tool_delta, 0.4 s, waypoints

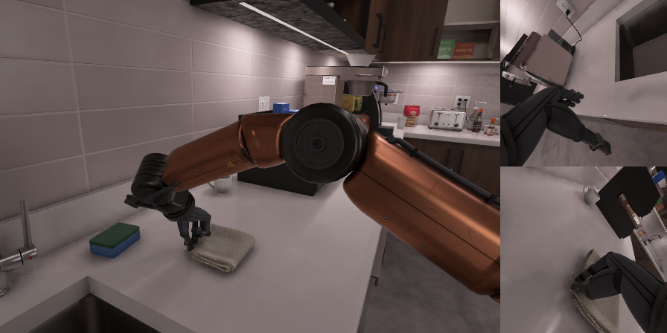R -117 355 582, 1 100 0, 49 0 87, 0, tips 12 31 105, 14 43 106, 5 36 59, -8 34 53. L -83 251 -141, 0 100 0, 96 0 28, 81, tips 13 10 103, 18 -89 104, 3 -89 105, -11 -90 102. Camera 372, 1 28 96, 100 -3 0

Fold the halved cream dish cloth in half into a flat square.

R497500480500500500500t507542472i509461469m500500496r500500497 L500499500
